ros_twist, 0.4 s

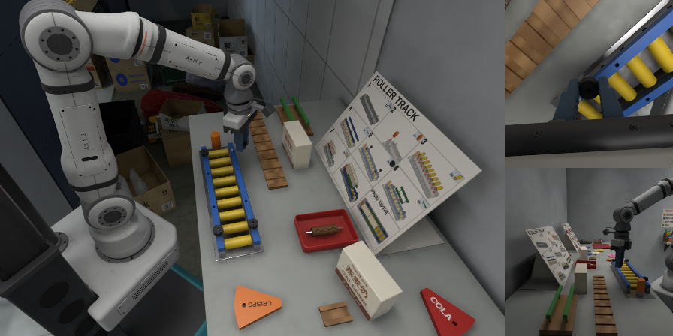R 408 -168 110, 1 -1 -100, -99 -13 0, 23. Base. Camera -152 -588 683, 60 41 -69, 56 -83 -1

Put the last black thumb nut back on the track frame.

twist: {linear: {x: 0.032, y: 0.113, z: -0.043}, angular: {x: -0.01, y: 0.01, z: 1.61}}
gripper: {position: 0.013}
cmd_vel: {linear: {x: 0.000, y: 0.000}, angular: {z: 0.000}}
